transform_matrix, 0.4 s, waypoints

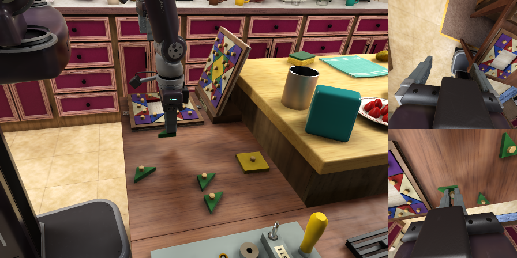R 363 -213 76, 0 -2 -100, -21 -98 2, 12. L 450 283 196, 1 0 -100, 0 -100 0, 94. Base. Camera 132 -820 502, 37 74 -55, 91 -42 5
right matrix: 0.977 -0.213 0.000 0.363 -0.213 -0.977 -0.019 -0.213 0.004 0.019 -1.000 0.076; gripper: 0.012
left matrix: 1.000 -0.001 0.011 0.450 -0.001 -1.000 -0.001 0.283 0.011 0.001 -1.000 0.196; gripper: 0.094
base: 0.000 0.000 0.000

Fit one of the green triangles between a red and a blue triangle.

right matrix: 0.988 -0.152 0.006 0.423 -0.152 -0.988 -0.009 -0.085 0.007 0.008 -1.000 0.072; gripper: 0.000
left matrix: 1.000 -0.001 0.010 0.450 -0.001 -1.000 -0.003 0.283 0.010 0.003 -1.000 0.196
